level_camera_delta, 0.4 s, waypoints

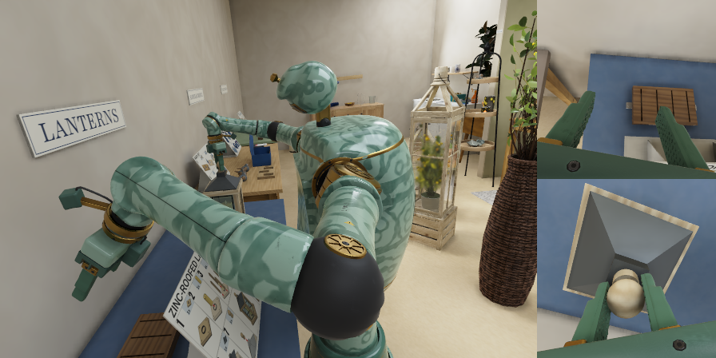R -265 366 1301, 0 100 -1, 52 -1 -86, 32. L -322 288 413, -63 77 10, 17 1 98, 65. Base. Camera 689, -3 33 95, 99 10 0

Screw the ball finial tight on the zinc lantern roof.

R500501501500603501468 L500500500
